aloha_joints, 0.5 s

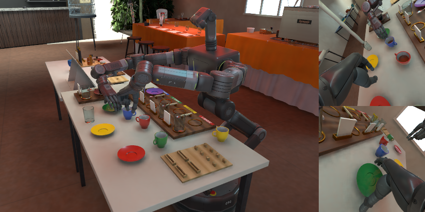R joints 90 30 -82 51 122 -85 -88, 596 -180 17, 0 6 -100, -27 96 5, 96, tips 15 -30 112, 21 121 114, 4 122 115, -13 123 111, -28 113 96. L joints 108 38 -89 67 118 -70 -43, 619 182 154, 0 0 -100, -36 93 0, 8, tips 15 -30 125, 15 -63 126, 6 -44 74, -10 -40 66, -22 -39 60. Torso joints 188. Base. Camera 976 1143 622, -42 -81 -40, -89 46 1
[1.883, 0.670, -1.551, 1.163, 2.065, -1.230, -0.747, 0.09, 0.015, -0.030, 0.125, 0.015, -0.063, 0.126, 0.006, -0.044, 0.074, -0.010, -0.040, 0.066, -0.022, -0.039, 0.060, 1.579, 0.532, -1.430, 0.888, 2.130, -1.483, -1.543, 1.00, 0.015, -0.030, 0.112, 0.021, 0.121, 0.114, 0.004, 0.122, 0.115, -0.013, 0.123, 0.111, -0.028, 0.113, 0.096, 0.188, 0.000, 0.000, 0.000]

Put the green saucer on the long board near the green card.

[1.883, 0.670, -1.551, 1.163, 2.065, -1.230, -0.747, 0.09, 0.015, -0.030, 0.125, 0.015, -0.064, 0.126, 0.006, -0.044, 0.073, -0.010, -0.040, 0.066, -0.021, -0.039, 0.060, 1.574, 0.531, -1.429, 0.886, 2.128, -1.480, -1.547, 1.00, 0.015, -0.022, 0.118, 0.021, 0.111, 0.122, 0.004, 0.112, 0.122, -0.013, 0.113, 0.118, -0.028, 0.103, 0.103, 0.188, 0.000, 0.000, 0.000]
